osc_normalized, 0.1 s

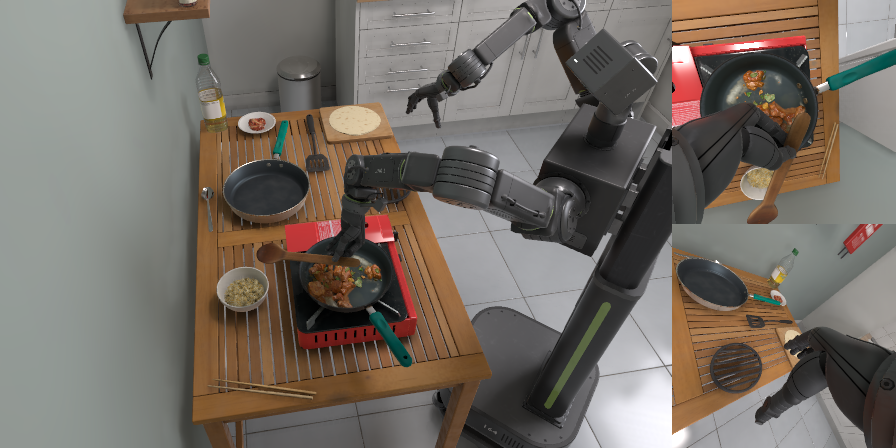R 485 -25 301, 0 0 -100, 98 -18 0, 81, tips 13 -10 103, 18 89 104, 3 90 105, -11 90 102, -24 88 86. L 419 467 228, 10 89 -44, 17 42 89, 0, tips 14 -33 104, 18 -44 106, 4 -44 104, -11 -39 102, -24 -40 92. Camera -32 1091 1108, 42 -57 -71, -81 -58 -1

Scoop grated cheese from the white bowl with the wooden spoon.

[0.000, 0.000, 0.000, 0.000, 0.000, 0.000, -1.00, 0.000, 0.000, 0.000, 0.000, 0.000, 0.000, 0.000, 0.000, 0.000, 0.000, 0.000, 0.000, 0.000, 0.000, 0.000, 0.067, 0.074, -0.011, 0.041, 0.015, -0.103, 1.00, 0.000, 0.000, 0.000, 0.000, 0.000, 0.000, 0.000, 0.000, 0.000, 0.000, 0.000, 0.000, 0.000, 0.000, 0.000]
